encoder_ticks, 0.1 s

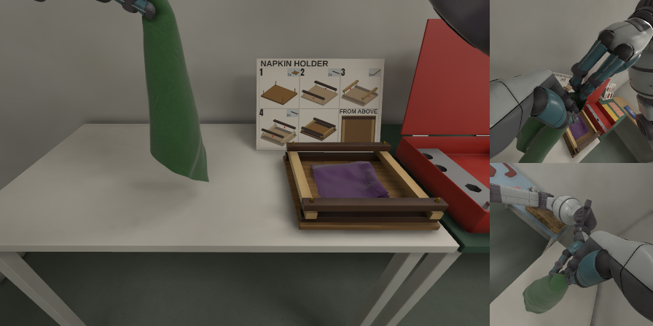R joints 147 9 -65 60 119 -94 -35, 736 142 480, 0 0 -100, -17 99 0, 0, tips 20 52 154, 31 68 156, 6 64 156. L joints 129 63 -66 102 131 -53 43, 718 153 419, -29 -86 -42, -95 31 1, 0, tips 21 -46 154, 31 -61 154, 6 -62 155. Torso joints 268. Base. Head 0 35. Camera 269 0 433, 81 0 -58, 0 -100 0
3719,2152,1308,2729,3403,975,1652,0,20,52,154,31,68,156,6,64,156,3518,2760,1297,3203,3534,1449,2533,0,21,-46,154,31,-61,154,6,-62,155,268,0,0,2048,2048,2452

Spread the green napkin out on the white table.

3720,2150,1308,2725,3404,973,1652,0,23,72,147,29,53,151,6,56,152,3517,2760,1296,3205,3532,1450,2532,0,23,-64,148,30,-52,150,6,-59,152,268,0,0,2048,2049,2452
